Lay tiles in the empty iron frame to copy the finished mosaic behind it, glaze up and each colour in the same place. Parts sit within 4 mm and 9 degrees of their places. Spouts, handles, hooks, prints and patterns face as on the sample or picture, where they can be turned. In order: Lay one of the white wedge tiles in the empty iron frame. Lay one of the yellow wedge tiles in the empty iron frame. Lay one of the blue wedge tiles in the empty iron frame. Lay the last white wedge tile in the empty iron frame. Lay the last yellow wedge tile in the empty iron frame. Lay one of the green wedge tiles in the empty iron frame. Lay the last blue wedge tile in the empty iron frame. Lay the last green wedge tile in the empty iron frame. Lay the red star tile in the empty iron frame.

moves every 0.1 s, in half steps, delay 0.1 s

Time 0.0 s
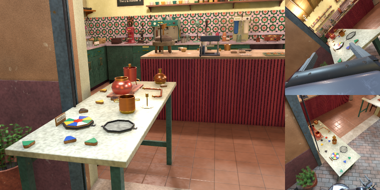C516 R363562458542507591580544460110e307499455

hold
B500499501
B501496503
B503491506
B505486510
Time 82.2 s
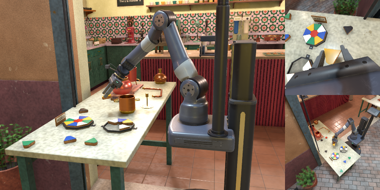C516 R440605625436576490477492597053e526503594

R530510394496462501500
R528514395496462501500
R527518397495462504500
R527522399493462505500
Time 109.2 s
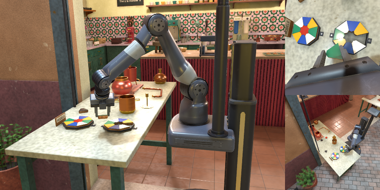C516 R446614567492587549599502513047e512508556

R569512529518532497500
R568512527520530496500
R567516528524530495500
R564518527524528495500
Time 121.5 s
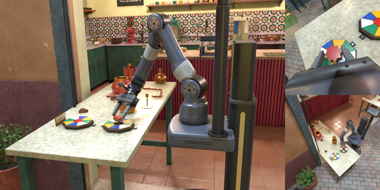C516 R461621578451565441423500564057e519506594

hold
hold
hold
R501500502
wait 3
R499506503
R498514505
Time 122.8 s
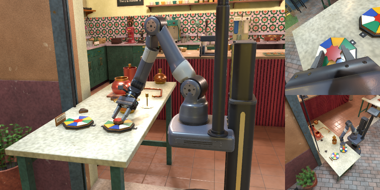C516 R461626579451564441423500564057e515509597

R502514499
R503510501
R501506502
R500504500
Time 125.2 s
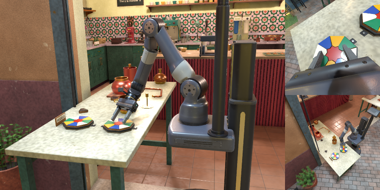C516 R461628579451565441423500563067e513511598

R512440515
R525432531
R536430544
R544436552
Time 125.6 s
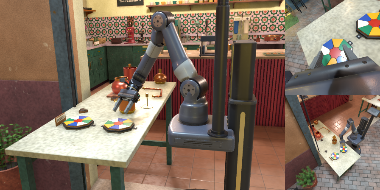C516 R465614583452565441423500564067e524504594

R544446554
R541458551
R534468543
R521480526
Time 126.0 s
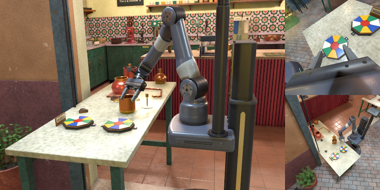C516 R474603595451565441423500564067e537499592

R512490515
R507496506
hold
hold
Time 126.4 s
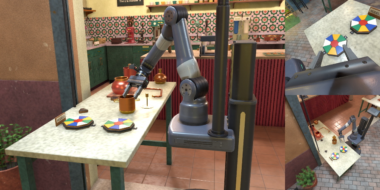C516 R477601598452565441423500563067e540498592

hold
hold
hold
hold
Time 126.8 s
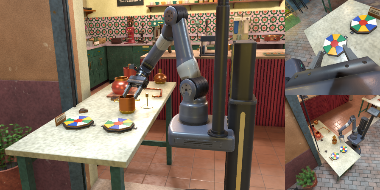C516 R477601598452565441423500563067e540498592

hold
hold
hold
hold
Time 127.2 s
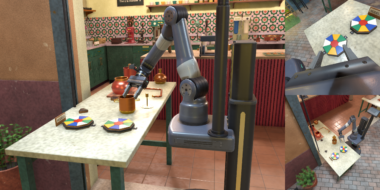C516 R477601597452565441423500563067e540498592

done
